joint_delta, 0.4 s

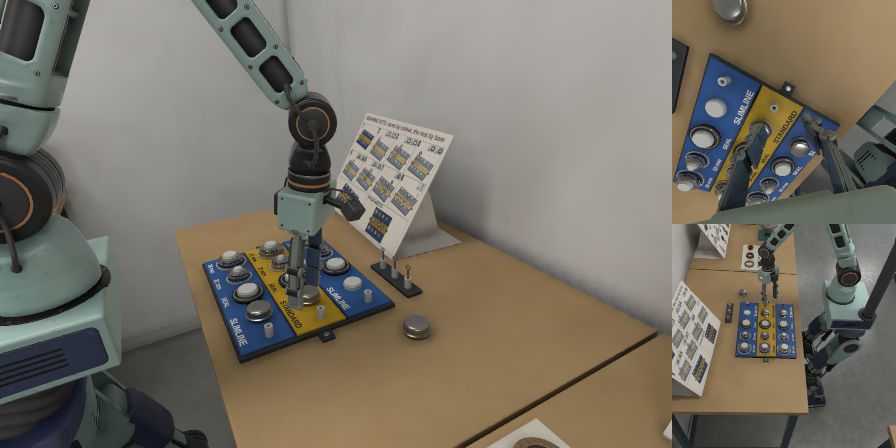R joints 3 22 -9 126 12 40 25, 379 -43 70, -10 10 -99, -71 -70 0, 62. Torso joints 392. Base. Camera 188 -591 435, 39 83 -40, 89 -45 -6

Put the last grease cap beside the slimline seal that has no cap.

R528576481359480526482500 B500500500
